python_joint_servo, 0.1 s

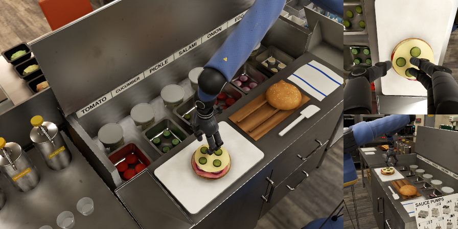R joints 105 -1 -117 90 -63 15 21, 730 187 210, 0 0 -100, -94 35 0, 43, tips 0 -34 176, 15 32 178, -15 32 178. Torso joints 787. Base. Camera 341 898 1369, 39 -51 -77, -84 -53 -7
arm.servo_j([1.836, -0.016, -2.037, 1.564, -1.106, 0.266, 0.363])
arm.gripper.move(0.043)
arm.move_thumb(0.000, -0.034, 0.176)
arm.move_index(0.015, 0.032, 0.178)
arm.move_middle(-0.015, 0.032, 0.178)
torso.move(0.787)
base.move(0.000, 0.000, 0.000)

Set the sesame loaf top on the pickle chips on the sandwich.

arm.servo_j([1.856, 0.058, -2.041, 1.666, -1.098, 0.241, 0.381])
arm.gripper.move(0.054)
arm.move_thumb(0.000, -0.038, 0.176)
arm.move_index(0.015, 0.036, 0.178)
arm.move_middle(-0.015, 0.036, 0.178)
torso.move(0.788)
base.move(0.000, 0.000, -0.001)
